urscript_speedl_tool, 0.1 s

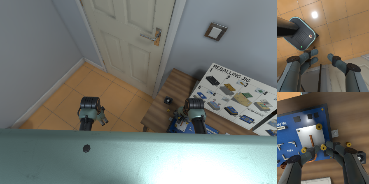R 269 820 211, 1 100 -1, -77 1 64, 16, tips 0 -17 145, 12 16 146, -12 16 147. L -224 790 199, -3 100 -3, -62 1 78, 24, tips 0 21 145, 12 -20 147, -12 -20 146. Base. Camera 872, 0 90 44, 100 0 0

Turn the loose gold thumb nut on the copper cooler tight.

speedl(in_tool([-0.003, 0.002, -0.001, 0.00, -0.02, -2.15]), a=5) # right
rq_move(223) # right
set_thumb([0.000, 0.000, 0.000]) # right
set_index([0.000, 0.000, 0.000]) # right
set_middle([0.000, 0.000, 0.000]) # right
speedl(in_tool([0.000, 0.000, 0.000, 0.00, 0.00, 0.00]), a=5) # left
rq_move(207) # left
set_thumb([0.000, 0.000, 0.000]) # left
set_index([0.000, 0.000, 0.000]) # left
set_middle([0.000, 0.000, 0.000]) # left
set_base([0.000, 0.000, 0.00])
